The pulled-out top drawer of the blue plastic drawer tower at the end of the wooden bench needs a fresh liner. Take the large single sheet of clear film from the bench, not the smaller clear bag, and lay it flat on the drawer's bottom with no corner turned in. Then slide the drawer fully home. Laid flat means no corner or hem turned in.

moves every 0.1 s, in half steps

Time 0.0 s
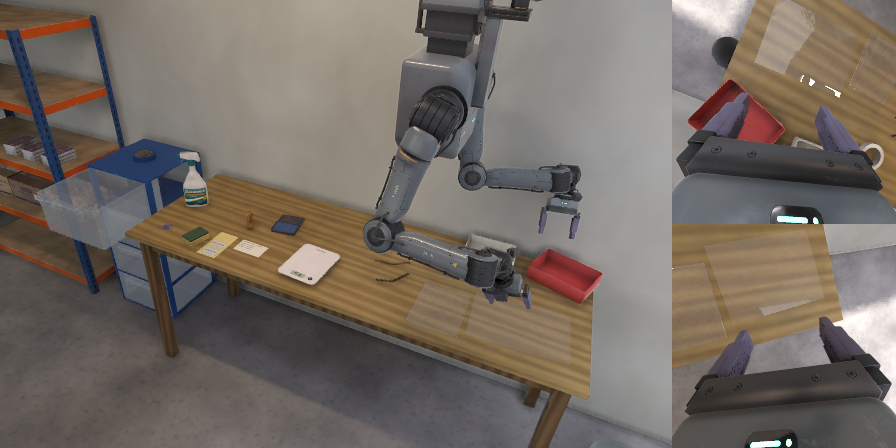C533 R633735515546585526582471450094e537685530 L699731599486587453402496521094e624687629

hold
hold
Le509502514
Le516504522
hold
hold
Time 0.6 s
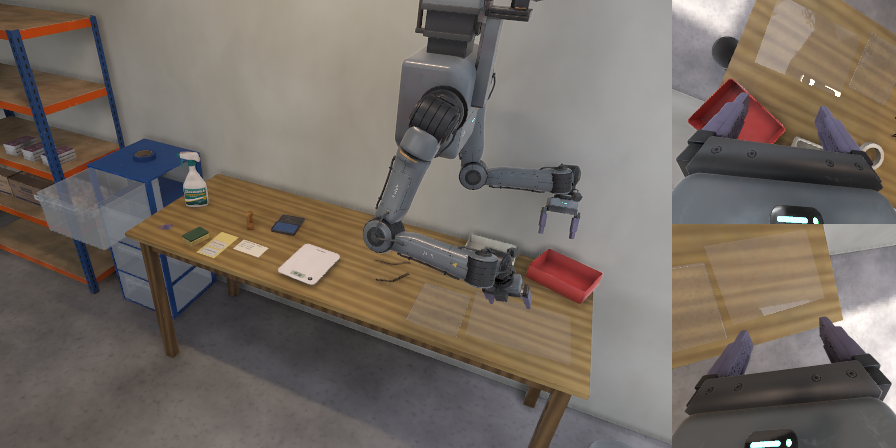C533 R633735516546585526582471450094e537685530 L699731599486587453402496521094e626687631

hold
B500499501
B499496505
B498490512
B498484519
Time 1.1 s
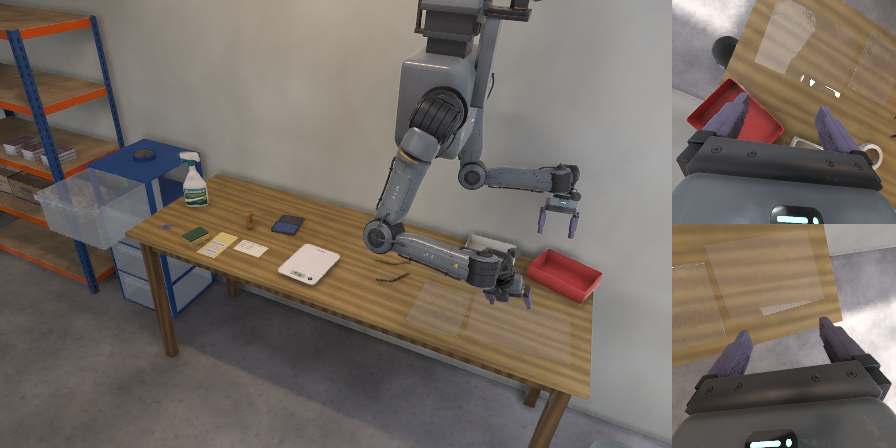C533 R634735515545585527583471451094e537685527 L698731600487587452402496519094e624687631

B497479526
B496474532
B496469538
B495464544
B495459550
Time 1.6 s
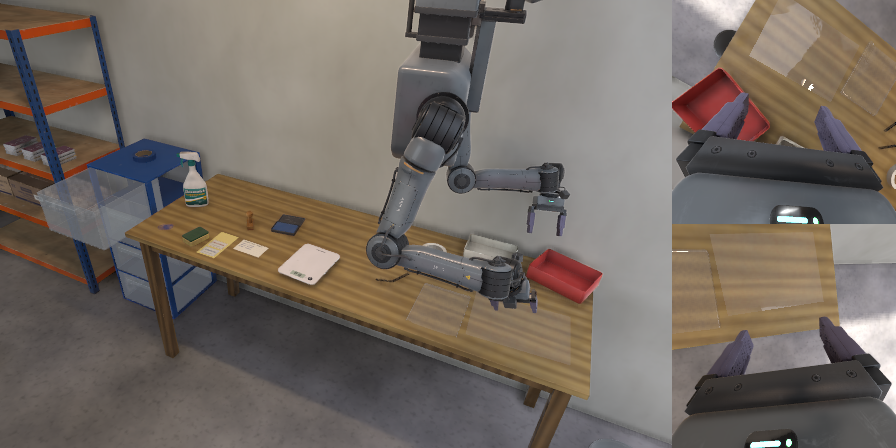C533 R636735509541585532588471463094e538685509 L689731602493587451400496506094e611687623

B495455555
B494451560
B494448565
B494444568
B494441572
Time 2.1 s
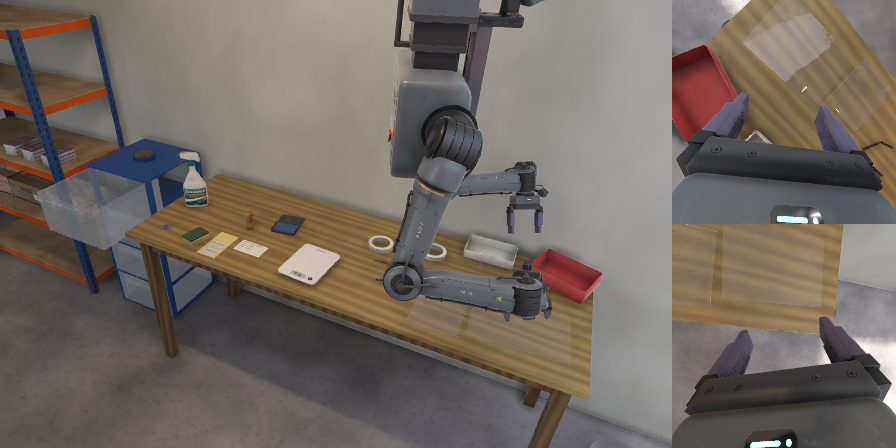C533 R641735501533585541595471484094e546685478 L671731603505587451402496483094e591687605

B494438575
B494436578
B494435580
B494434582
B493432583
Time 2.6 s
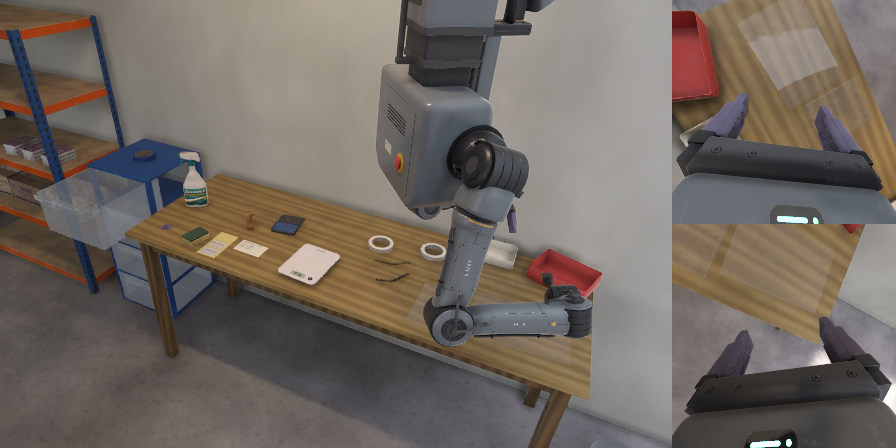C533 R651735492519585549595471513094e568685441 L649731599519587454411496454094e572687576

B493432583
B494432583
B494433582
B494434581
B494435580
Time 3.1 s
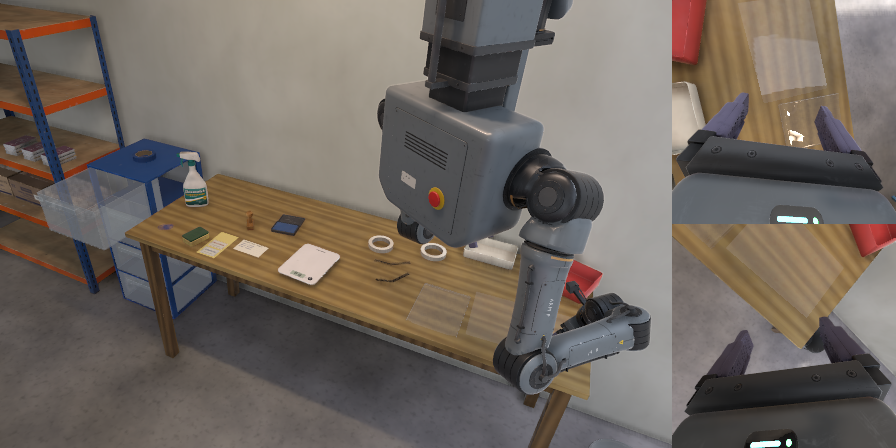C533 R664735486503585552586471543094e601685412 L629731586533587463430496428094e562687541

B494436578
B493439575
B493442572
B494445568
B495448564
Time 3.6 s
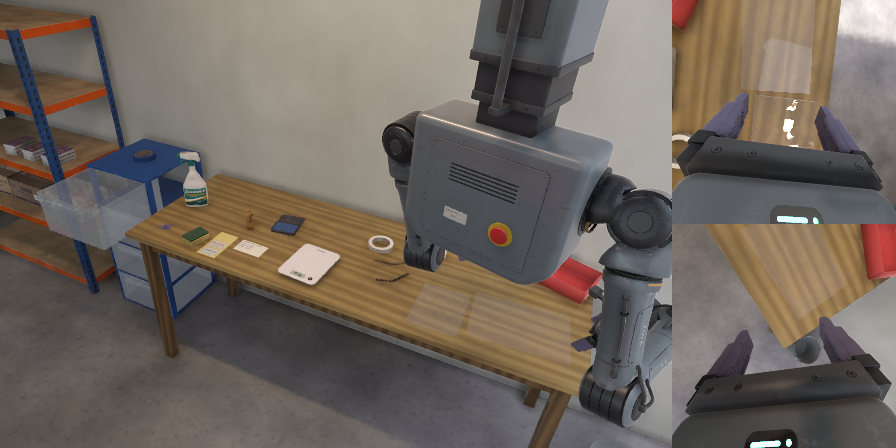C533 R675735484489585551572471563094e637685395 L615731572541587473451496413094e563687509

B495452559
B494456554
B494460548
B495465543
B496470537
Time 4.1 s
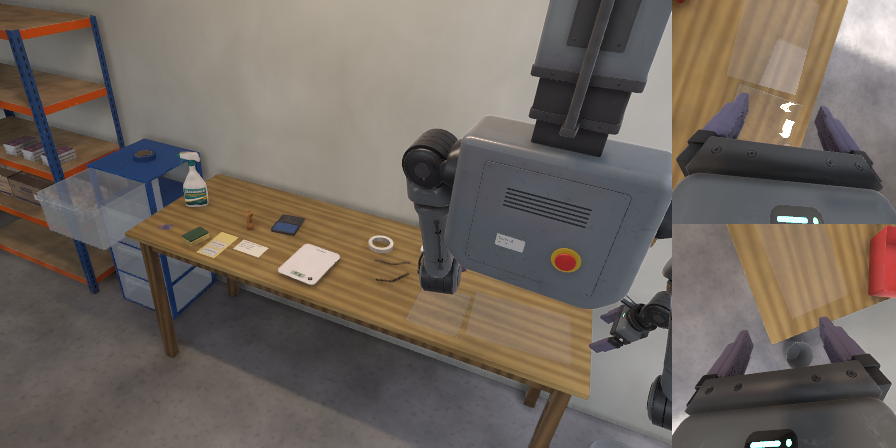C533 R685735485478585548557471577094e664685390 L608731558546587482470496405094e570687487

B497475531
B497480525
B498485518
B499491511
hold
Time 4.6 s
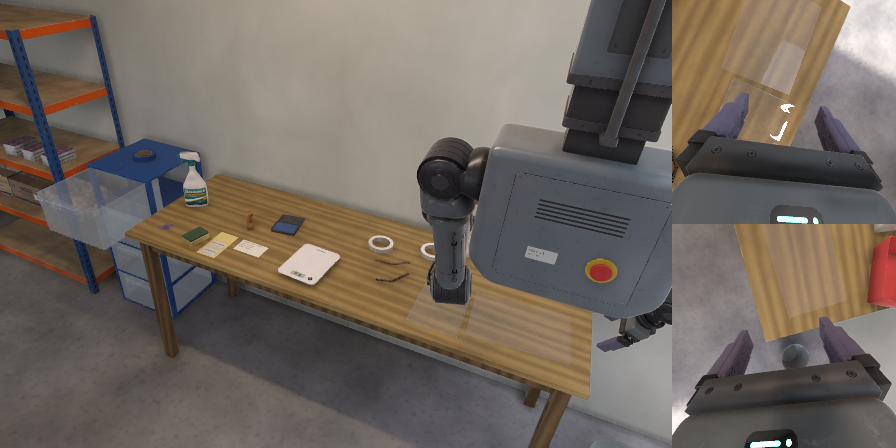C533 R690735487474585545549471582094e676685390 L605731552548587487480496402094e574687478

hold
hold
hold
hold
hold
hold
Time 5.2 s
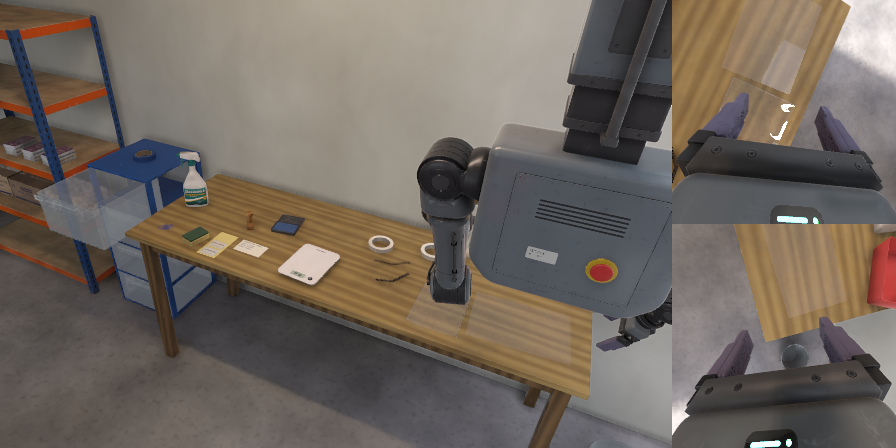C533 R690735487474585545549471582094e676685390 L605731552548587487480496402094e574687478

R500510500e500510500 L500510500e500510500
R500524500e500524500 L500524500e500524500
R500538500e500536500 L500536500e500536500
R500540500e500540500 L500540500e500540500
R500534500e500540500 L500536500e498540501
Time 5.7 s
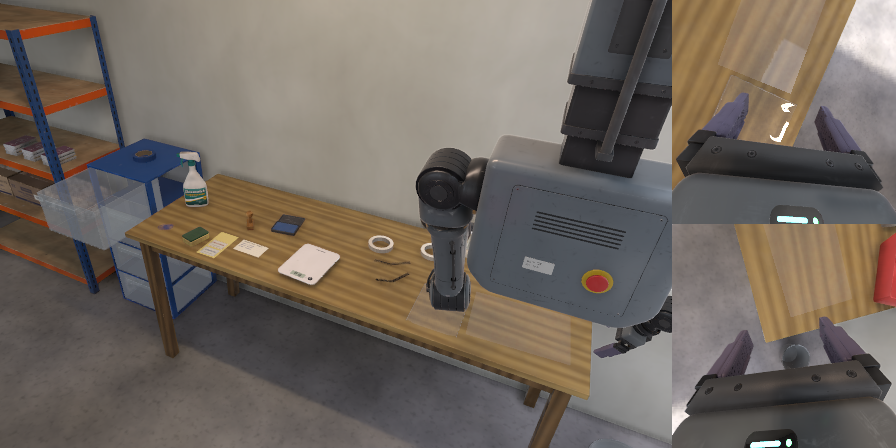C533 R690742487474585545549471582094e676692390 L605737552548587487480496402094e574694478

R500522500e502526499 L500522500e498526501
hold
hold
hold
hold
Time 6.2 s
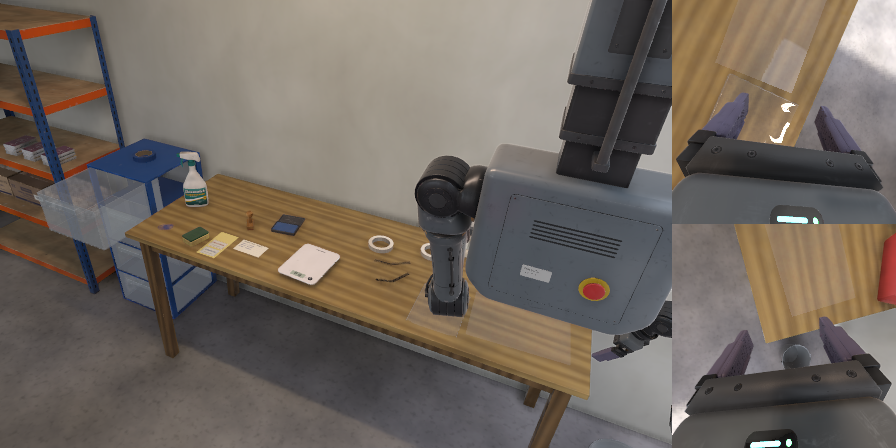C533 R690745487474585545549471582094e677695390 L605741552548587487480496402094e574698478

hold
R499502504502500499486 L495506504502500506486
R500504513505502496500e497496490 L490516508505498515500
R499510523511502494500 L482526514511496526500
R501514529516502493500 L476534523517496534500
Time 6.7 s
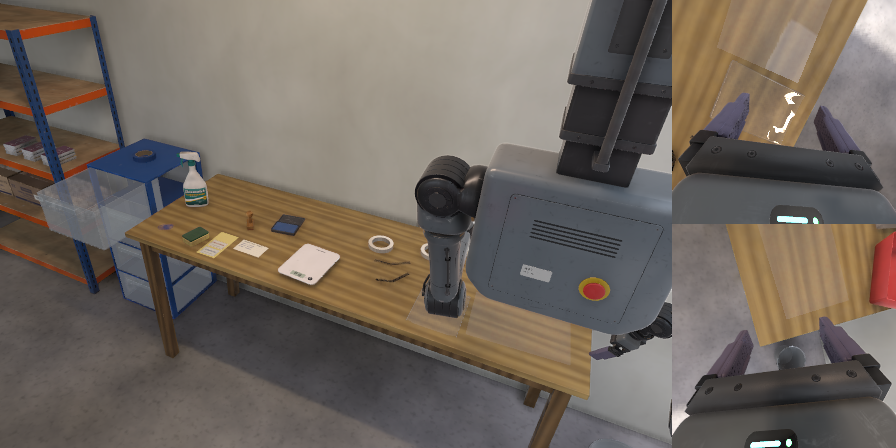C533 R690747491477583550549465580092e675695389 L602745554535593493482499402084e572698478

R500516538520504489500 L473540532524496541500
R500518546520506485500 L473540538531494544500
R502520550522508482500e463496489 L482534542539496542500
R504522551523508480500 L495530542545498536500
R508522550520510479500 L512524536549500528500e532498437
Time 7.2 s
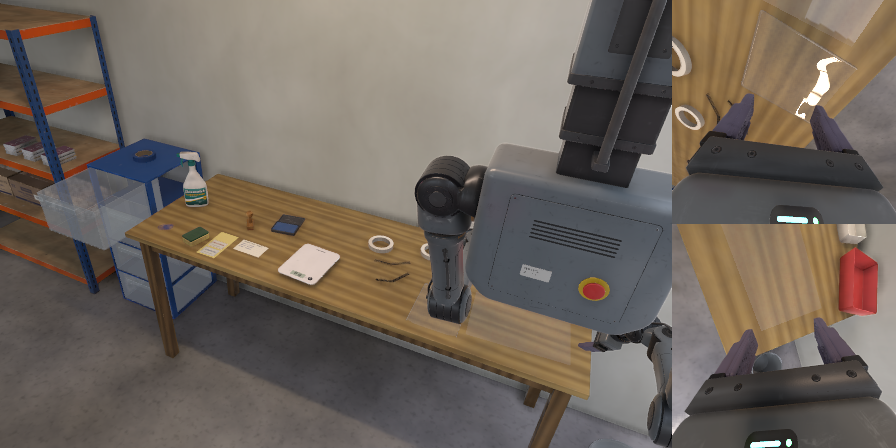C533 R690752502490575565546446570080e664695387 L597754564501597522482522404080e573698474

R505522553520510477500 L526518529554504518500e499502431
R501524554519512473500 L544516519556510505500e471504430
R503524554516514472500 L565514500555516495500e466502429
R507522553512514471500 L580514476549522484500e467496425
R507522553508514472500 L589518456542526474500e466494429
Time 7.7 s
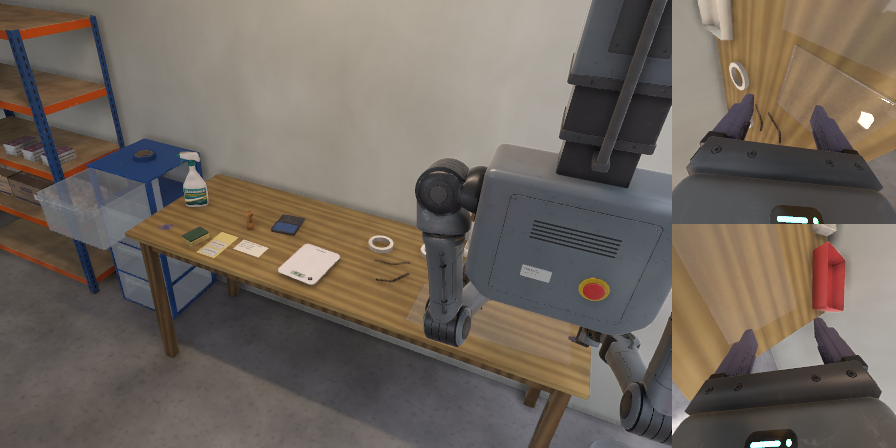C533 R692758517514564576537426556080e655696394 L611759566504575566473564428080e568698455

R501528548507514477500 L585524445531526471500e467494445
R498532545504510480500 L577530446523524474500e475496468
R497540543501506483500 L565540462515518480500e490500495
R497548541499502485500 L554550478508512485500
R492550534499498490500 L541550497
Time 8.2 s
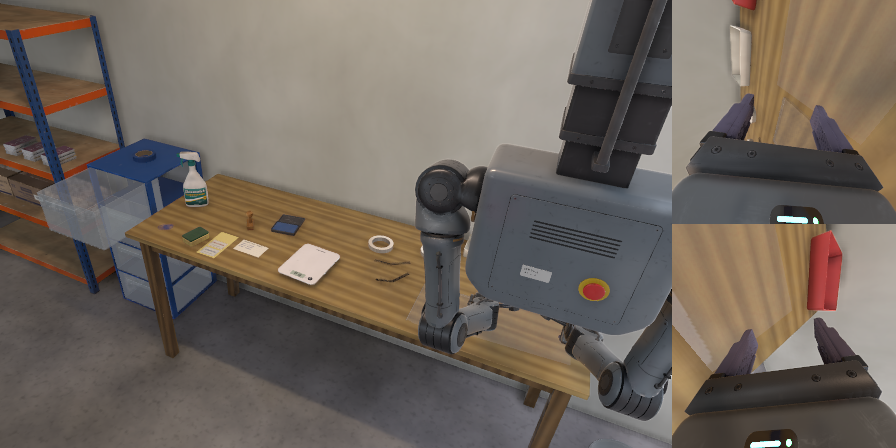C533 R691770530532557576526418551080e653698409 L632770555531557576478582447080e565698449

R492546526498496492500 L528548508
R494536519 L520536508
R495522512499498498500 L510524505
R497510505
R500504500
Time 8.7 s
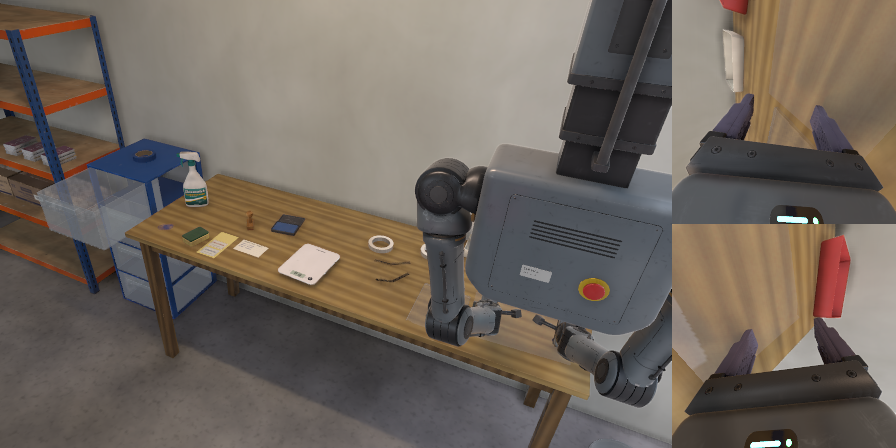C533 R690777534532557576522418553080e655699417 L635777557532557576478582447080e570698456

hold
hold
R500506500 L500508500500502500500
R500514500 L500516500
R500518500500502500500 L501518502
R500518500 L501518502
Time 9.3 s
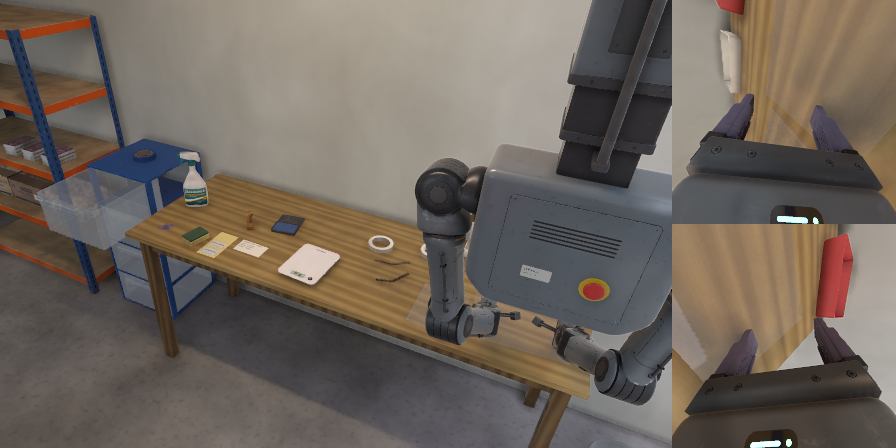C533 R690780534532557576522418553080e655699418 L635780557532557575477582447080e570698457

R500514500 L500514500
R499508498 L499510498
R498506492 L498508492
R493506484 L493508484
R486506469 L486508471498502501500
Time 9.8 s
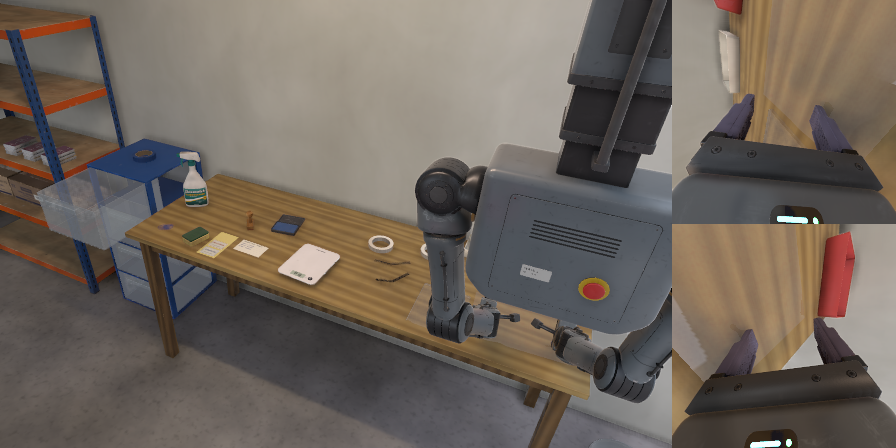C533 R689781533532557576522418552079e655699418 L635781556532557576478582448079e570698457

R479506456498502501500 L478508459
R474506445 L473508450498502501500
R470506440498504501500 L472508446
R471506438e480492452 L471508444499504503500
R469506438e484490451 L471508442
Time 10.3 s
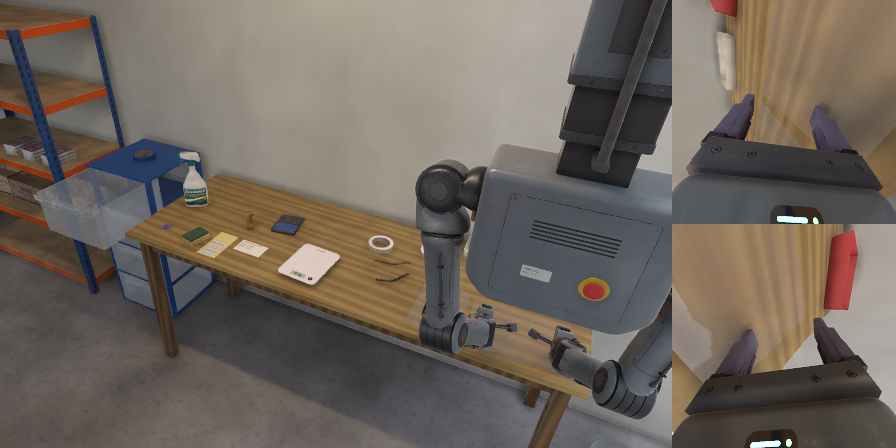C533 R683781520534557575524418552079e649697407 L630781545534557575476582448079e564697447

R469506438498502501500e480488452 L471506442498502501500
R469506438500504500500 L471506442498502501500
R473506444 L473508450500504500500e468492473
R478506452498502501500 L478508457e470492480
R484506465 L483508468
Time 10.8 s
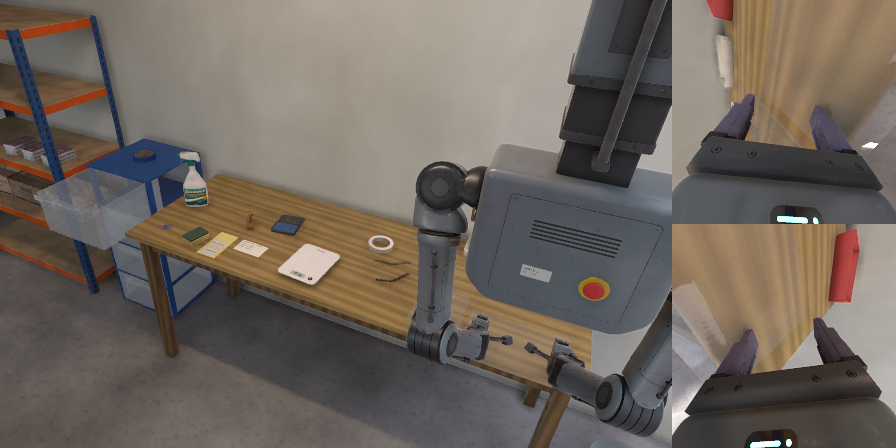C533 R676781507536557574525418551079e644694396 L623781532536556574476583449079e556695439

R488506475 L488508475
hold
R495506491
hold
hold
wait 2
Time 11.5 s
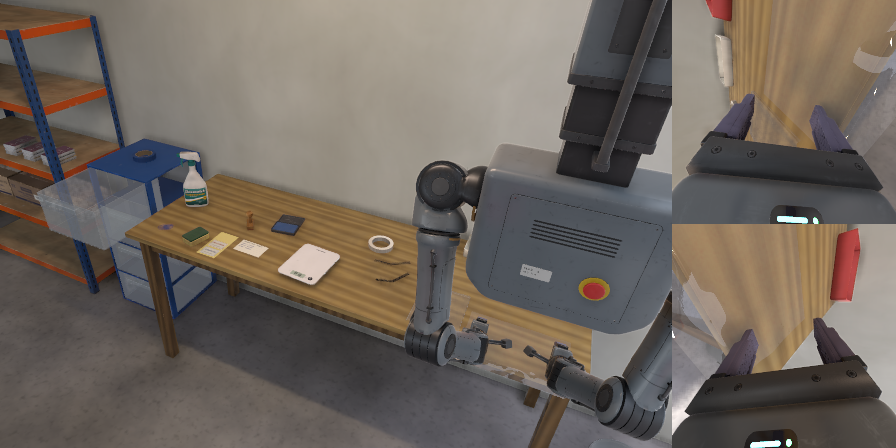C533 R675781504536557574525418551079e643693394 L622781530536556574476583449079e555694437

R498490494 L496492493
R496476493 L493478492
R491480484 L491480484
R487492473 L487492473
R477500449 L477498449
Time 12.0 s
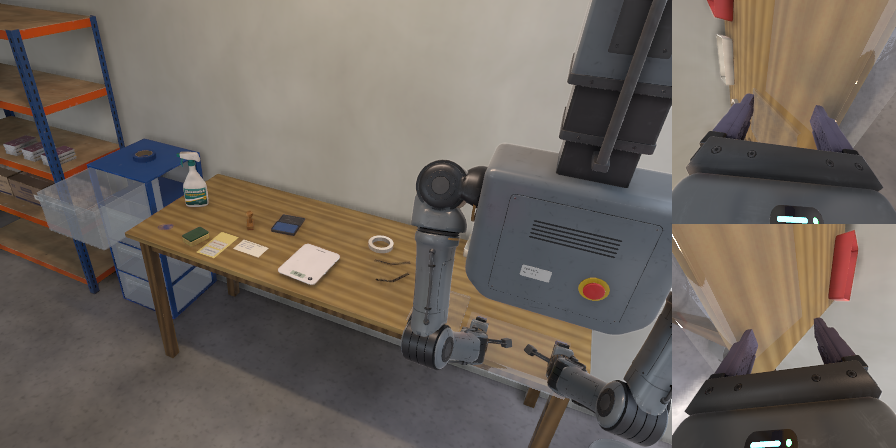C533 R673778500536558573525418552080e641691389 L620778526536557574475582449080e552692433

R466500429 L466502427
R461504418 L461504420
R463510424 L463512424
R470530440 L471530442500500500500
R478550459 L481550460
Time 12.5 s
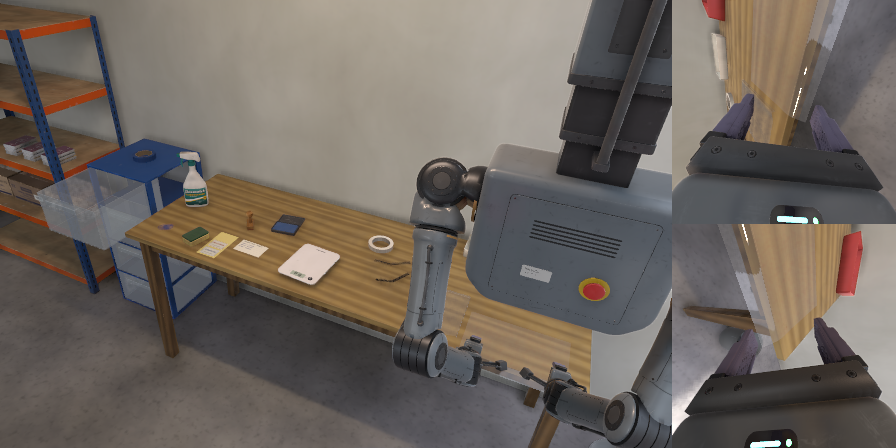C533 R664781481536558574525418552080e636684378 L611781506536557574475582448080e546686422

R493560485 L493558485
R505558509 L504558507
R513544527 L513544527
R518524536 L518524536
R518502536e514514523 L516502535
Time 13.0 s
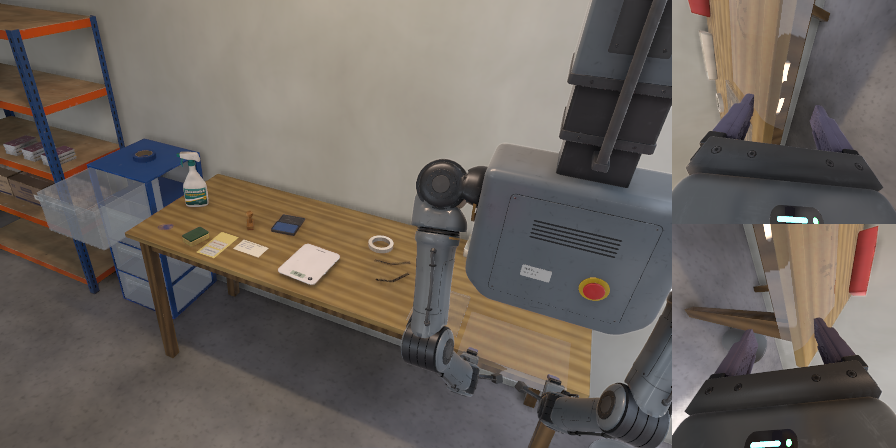C533 R665793483536557574525418551080e640690388 L612794509536557574475582449080e552691431

R514488529e509506508 L514488531
R511484520e504502501 L511484522
R506488513e502500499 L507486515
R504492507
R501498502 L501498502
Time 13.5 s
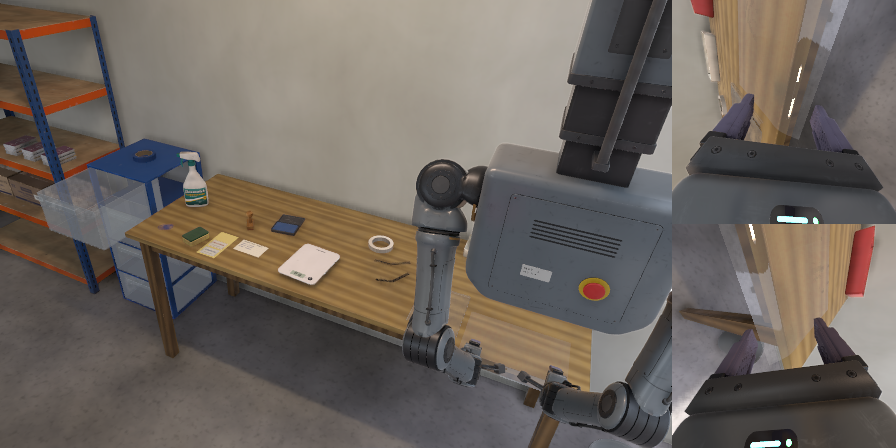C533 R668790489536557574525418552080e641691389 L615791515536557574475582448080e553692432

hold
hold
R500500500500502500460 L500500500500500500460
R500500500500502500460 L500500500500500500460
R498500501500500500460 L500500500500500500460
hold
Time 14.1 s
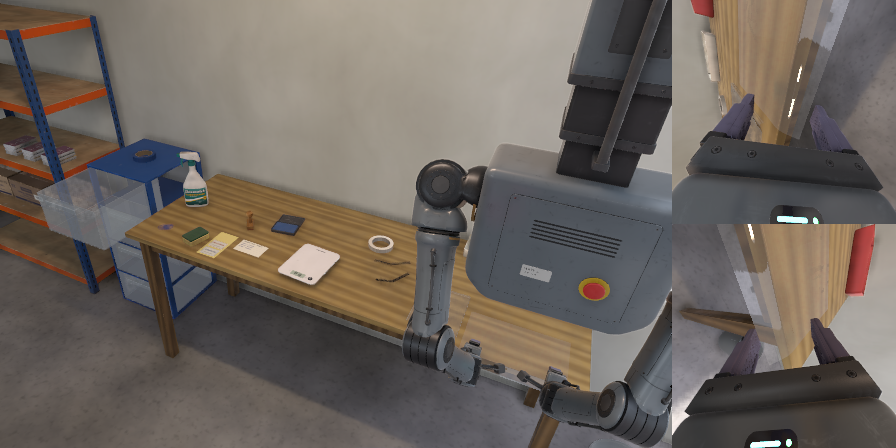C533 R668790489536557573526418551072e641691390 L615791515536557574475582448080e553692432

R500500500500500500460 L500500500500500500460
R500500500500500500460 L500500500500500500460
R500500500500500500460 L500500500500500500460
L499500498500500500460
hold
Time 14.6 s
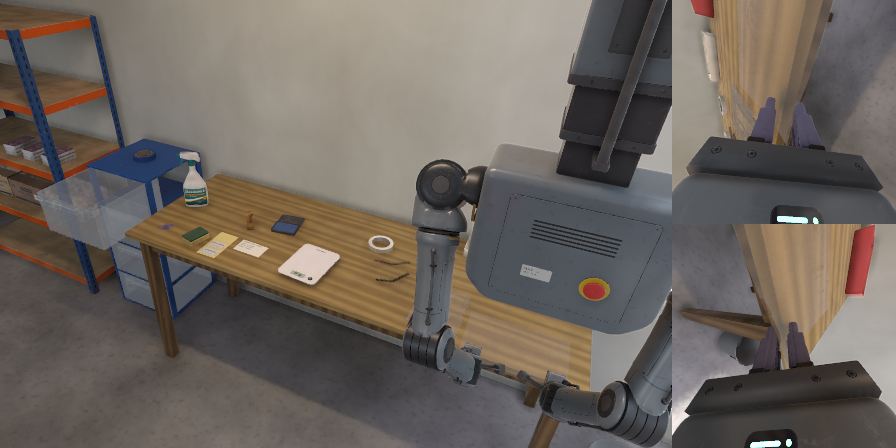C533 R668790489536557573525418552009e641691389 L615791514536557574475582448019e553691432

L500500500
hold
hold
hold
hold
R500494500 L501492502e489500499
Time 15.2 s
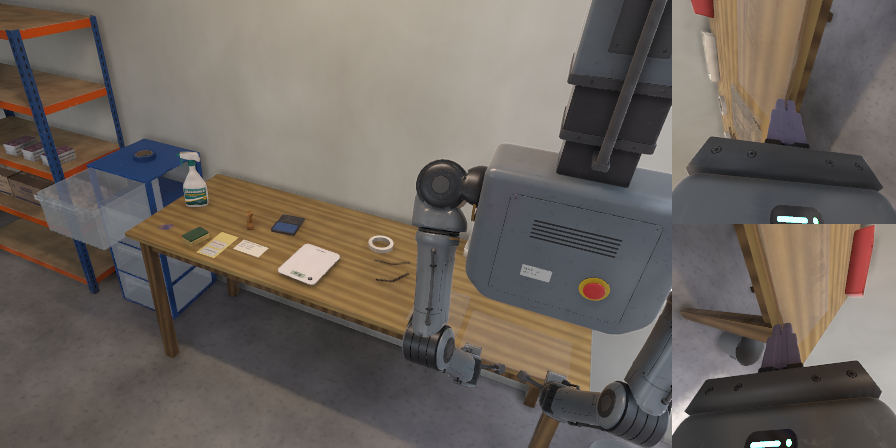C533 R668790489536557573525418551001e641691389 L615791514536557574475582448002e553692432

R503484501498500501500 L501482504498500501500
R504468507497500503500 L502470506497500503500
R506456511495500504500 L505456509495500504500
R510442518494500502500 L510442518494500502500
R512430523494500502500 L511432526494500502500
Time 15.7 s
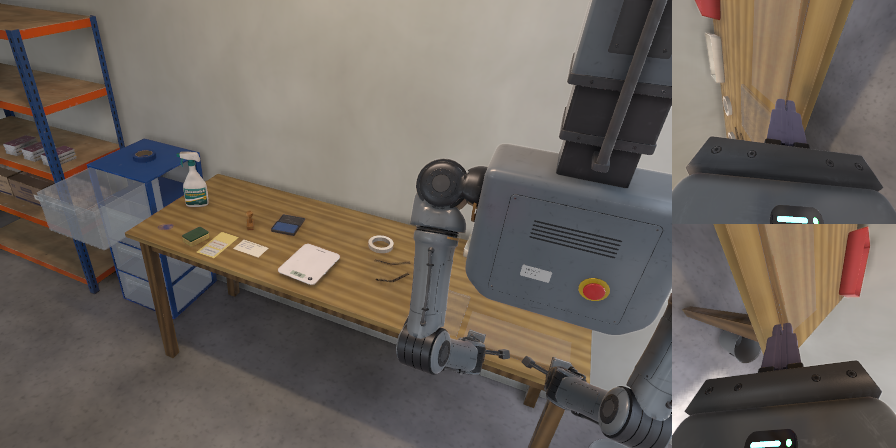C533 R669778492535561571527421555001e638688384 L616779518535561571473579445002e549689428

R514422531494500502500 L515422533495500504500
R518418536494500502500 L518418536495500504500
R521416539495500504500e511502496 L519416540494500502500
R521414544495500504500e526512502 L520414542494500502500
R522414543494500502500e513512513 L520414542495500504500
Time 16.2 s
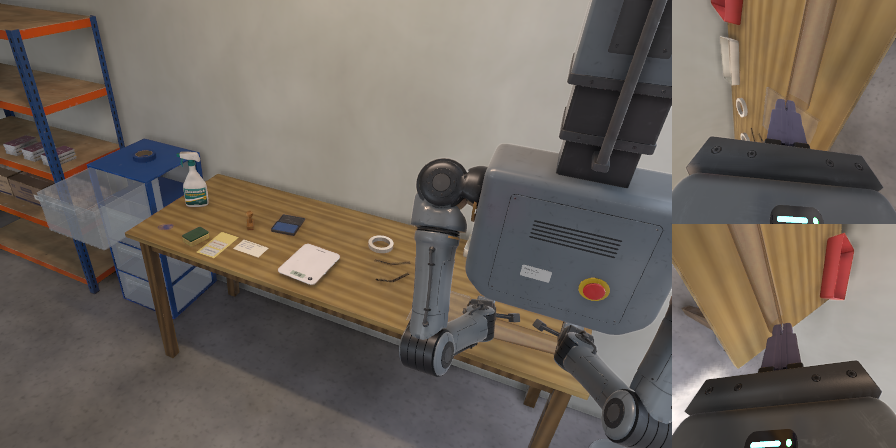C533 R674755502533566567529425559001e639688382 L621755528533566567471575441002e550688425

R520414542494500502500e494508525 L521414544495500504500
R521414544494502502500e509516533 L521414546494500502500e514518531
R522416548e524524541 L521416546496500501500e509524547
R525414551496500501500e514522554 L522416549497500503500e528524548
R525414551e520524567 L525414551e548522550
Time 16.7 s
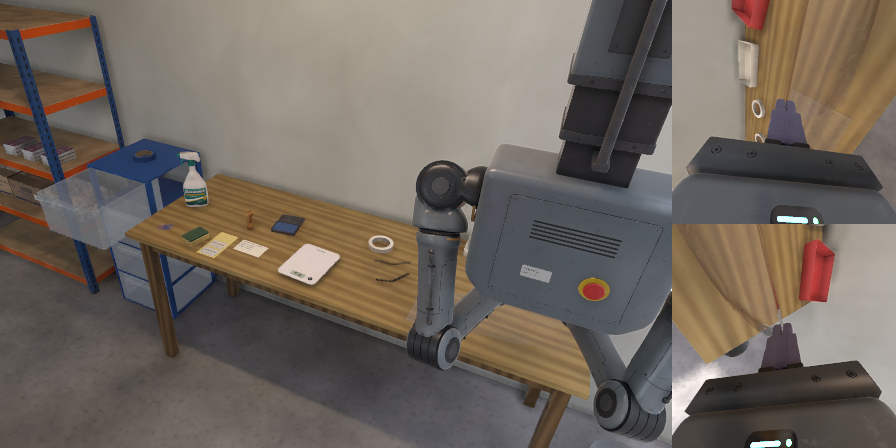C533 R680731515532569565531428562001e642692392 L627732541532569564469572438002e556692433

R526414555498500501500e534528577 L527414556498498501500e541526573
R529416556498500501500e525522591 L527416556498500501500e545526586
R524424553e523516596 L524424553e555516579
R521436544498500501500e541514588 L521436544498500501500e545512580
R516454529e537508568 L516454529e521510577
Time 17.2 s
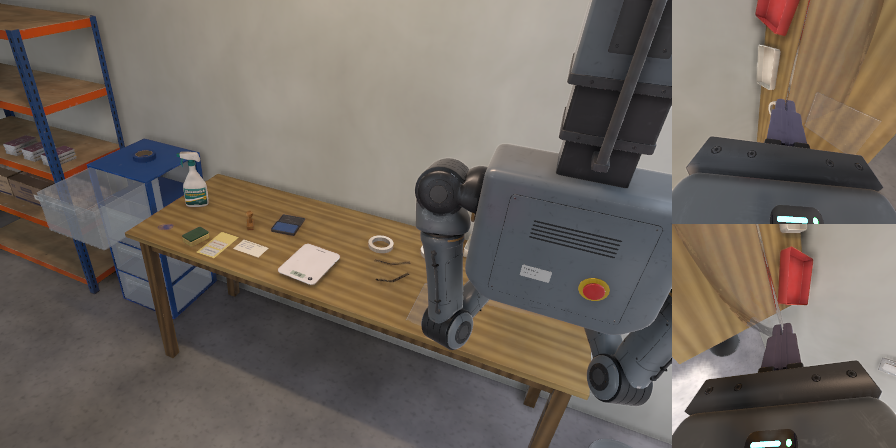C533 R687711528531570564531429563001e650698415 L634711554532570563469571437002e568698454

R511472520e517502545 L509472520e512504555
R502488508e504498524 L502490508e509500527
Re501498508 L501498502
hold
R500502500
